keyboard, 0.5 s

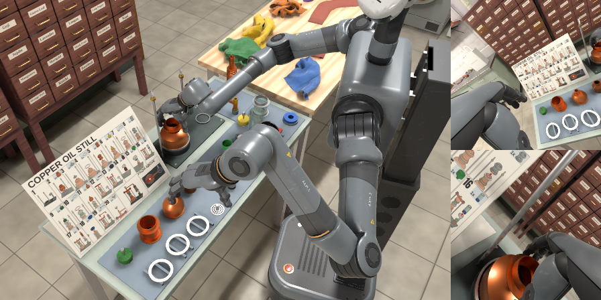R -192 1066 1080, 2 100 3, -91 1 42, 79, tips 17 -1 123, 28 94 125, 6 95 125, -13 41 66. L -53 776 557, 0 100 0, 95 0 -32, 96, tips 17 13 122, 29 -106 123, 6 -107 125, -18 -107 121. Base. Camera 1956, 0 74 67, 100 0 0

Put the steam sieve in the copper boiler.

R> r39 x1
